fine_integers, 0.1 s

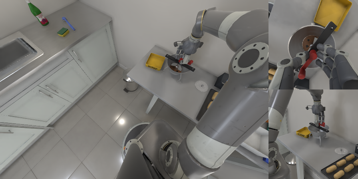R 580 343 1024, 7 2 -100, 74 67 6, 23, tips 0 -24 176, 30 20 178, 0 22 178, -30 20 178. Camera -19 202 1576, 29 32 -90, 74 -67 0
57955,34341,102352,12561,28181,687,2329,0,-2449,17598,3034,2003,17774,0,2210,17823,-3034,2002,17774

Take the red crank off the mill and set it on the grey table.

57971,34351,102350,12559,28181,694,2482,0,-2501,17573,3034,1603,17774,0,2377,17800,-3034,1602,17774
